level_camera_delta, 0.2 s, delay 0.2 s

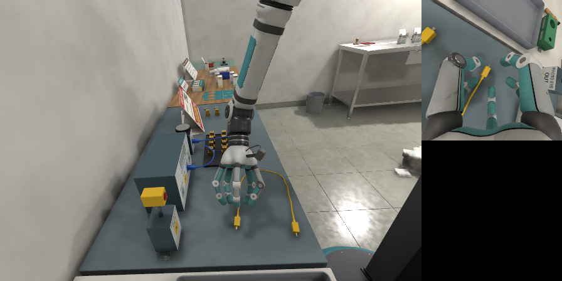R 32 427 377, -12 73 -67, -90 20 38, 60, tips 0 -38 147, 36 -11 147, 22 31 147, -22 30 146, -36 -12 147. Camera 503, -5 52 85, 99 10 0

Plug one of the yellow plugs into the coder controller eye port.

R499508497500501500492t500506500i495501500m497496500r503497500l505502500
